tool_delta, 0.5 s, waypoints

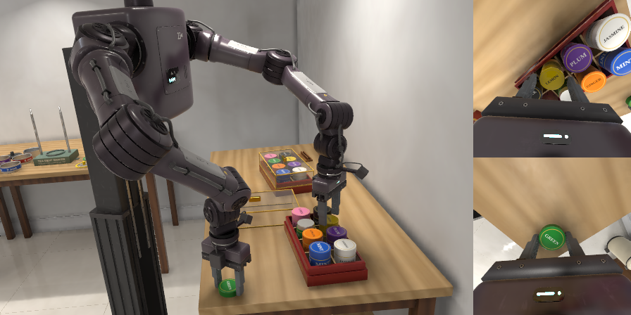R -62 598 762, 0 100 0, 84 0 -54, 53. L 221 519 936, 0 100 0, -65 0 -76, 63. Base. Camera 613, -2 33 94, 100 7 0

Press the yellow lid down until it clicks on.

R500500500500500500491 L499500494500500500467 B500500500
